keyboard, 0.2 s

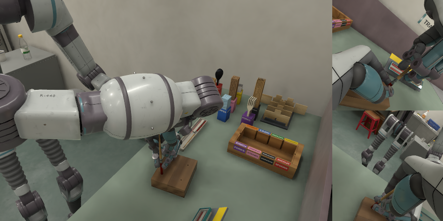R -18 555 559, 1 100 0, -88 0 48, 5, tips 21 40 153, 24 76 155, 9 54 93. L -15 622 565, -21 35 -91, -97 1 23, 0, tips 22 -46 153, 25 -69 155, 9 -56 78. Camera 706, 0 58 81, 100 0 0

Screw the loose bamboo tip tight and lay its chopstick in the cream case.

R> a2 r1 w1 x5 thumb 0 4 0 index 0 -4 0
